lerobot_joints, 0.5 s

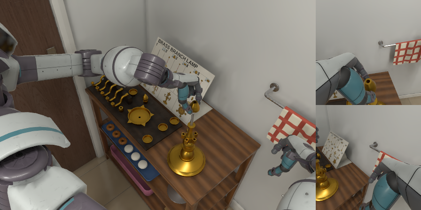R joints 89 77 -80 86 120 -57 -23, 667 -505 324, -15 32 -94, 90 44 1, 43, tips 21 15 153, 22 101 155, 9 55 93. L joints 74 13 -63 117 27 -103 93, 603 -184 378, 9 -36 -93, -98 -18 -2, 18, tips 23 -32 153, 23 -86 155, 9 -56 78. Torso joints 539. Base. Camera 61 -608 1117, 44 51 -74, 76 -65 0
{"right_j1.pos": 88.6, "right_j2.pos": 77.3, "right_j3.pos": -79.9, "right_j4.pos": 85.6, "right_j5.pos": 120.2, "right_j6.pos": -56.9, "right_j7.pos": -22.8, "right_grip.pos": 36, "right_thumb_x.pos": 21.3, "right_thumb_y.pos": 14.7, "right_thumb_z.pos": 153.0, "right_index_x.pos": 21.6, "right_index_y.pos": 101.1, "right_index_z.pos": 154.7, "right_middle_x.pos": 8.8, "right_middle_y.pos": 54.6, "right_middle_z.pos": 92.9, "left_j1.pos": 73.6, "left_j2.pos": 13.0, "left_j3.pos": -62.9, "left_j4.pos": 117.4, "left_j5.pos": 26.9, "left_j6.pos": -102.5, "left_j7.pos": 93.2, "left_grip.pos": 15, "left_thumb_x.pos": 22.6, "left_thumb_y.pos": -32.4, "left_thumb_z.pos": 153.4, "left_index_x.pos": 23.1, "left_index_y.pos": -85.6, "left_index_z.pos": 154.7, "left_middle_x.pos": 9.0, "left_middle_y.pos": -55.8, "left_middle_z.pos": 78.5, "t1.pos": 539.2, "forward.pos": 0.0, "left.pos": 0.0, "turn_left.pos": 0.0}

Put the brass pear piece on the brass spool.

{"right_j1.pos": 88.5, "right_j2.pos": 77.4, "right_j3.pos": -79.9, "right_j4.pos": 85.6, "right_j5.pos": 120.2, "right_j6.pos": -56.9, "right_j7.pos": -22.8, "right_grip.pos": 35, "right_thumb_x.pos": 21.9, "right_thumb_y.pos": 15.0, "right_thumb_z.pos": 153.1, "right_index_x.pos": 21.6, "right_index_y.pos": 101.6, "right_index_z.pos": 154.7, "right_middle_x.pos": 8.8, "right_middle_y.pos": 54.7, "right_middle_z.pos": 92.4, "left_j1.pos": 72.5, "left_j2.pos": 13.5, "left_j3.pos": -63.5, "left_j4.pos": 117.6, "left_j5.pos": 25.6, "left_j6.pos": -101.4, "left_j7.pos": 93.4, "left_grip.pos": 2, "left_thumb_x.pos": 25.1, "left_thumb_y.pos": -57.4, "left_thumb_z.pos": 146.4, "left_index_x.pos": 26.5, "left_index_y.pos": -61.7, "left_index_z.pos": 147.7, "left_middle_x.pos": 9.0, "left_middle_y.pos": -55.8, "left_middle_z.pos": 78.4, "t1.pos": 539.3, "forward.pos": 0.1, "left.pos": 0.0, "turn_left.pos": 0.0}
